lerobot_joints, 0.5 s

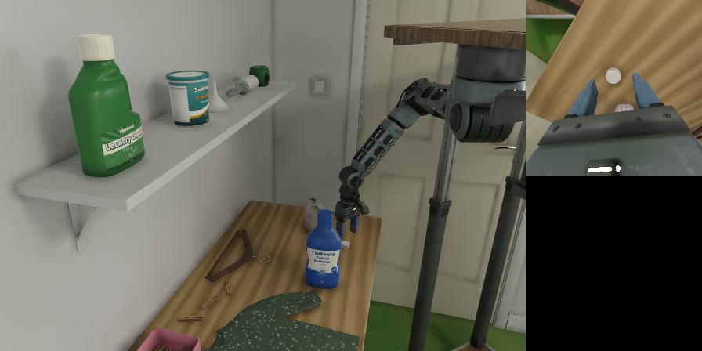R joints 121 89 -142 101 -104 39 -113, 327 -445 68, 0 0 -100, 98 18 0, 63. Torso joints 491. Camera 1202 634 873, -40 -83 -39, -90 44 -2
{"j1.pos": 120.7, "j2.pos": 89.3, "j3.pos": -142.1, "j4.pos": 100.7, "j5.pos": -104.4, "j6.pos": 39.1, "j7.pos": -113.2, "grip.pos": 67, "t1.pos": 490.8}

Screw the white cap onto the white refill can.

{"j1.pos": 120.3, "j2.pos": 87.0, "j3.pos": -142.5, "j4.pos": 97.6, "j5.pos": -104.2, "j6.pos": 38.7, "j7.pos": -115.0, "grip.pos": 55, "t1.pos": 491.2}
